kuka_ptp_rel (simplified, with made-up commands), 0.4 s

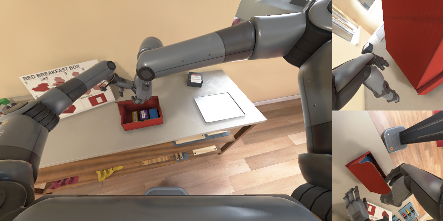R joints 107 41 -92 110 104 -50 -124, 526 125 302, 58 57 -58, -63 -14 -76, 36, tips 16 21 123, 26 73 125, 6 73 125, -15 73 121. L joints 56 49 -53 64 102 -62 -69, 683 240 124, 14 6 -99, -17 98 4, 85, tips 17 4 124, 28 -97 125, 6 -97 125, -17 -97 121. Torso joints 720. Base. Head 0 52. Camera 125 0 667, 62 0 -79, 0 -100 0

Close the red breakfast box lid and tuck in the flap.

R: PTP_REL {A1 -1.22, A2 -2.48, A3 -3.27, A4 -0.78, A5 -3.00, A6 3.52, A7 1.36}
R: GRIP(27.9)
R: SET_thumb({thumb_x 0.9, thumb_y 3.6, thumb_z -0.5})
R: SET_index({index_x 0.1, index_y -3.1, index_z -0.5})
R: SET_middle({middle_x 0.0, middle_y -1.6, middle_z 0.0})
R: SET_ring({ring_x -0.1, ring_y -1.6, ring_z 0.0})
L: PTP_REL {A1 -2.28, A2 -0.94, A3 -0.53, A4 -0.42, A5 -0.41, A6 2.22, A7 -1.48}
L: GRIP(84.6)
